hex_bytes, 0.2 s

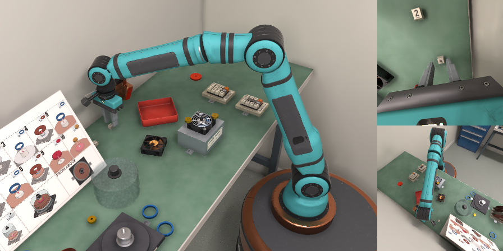R -299 982 1183, 0 100 0, -81 0 58, 30. Base. Camera 1817, 0 65 76, 100 1 0

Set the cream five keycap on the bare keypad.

81180386A8047FA804BA2800800800
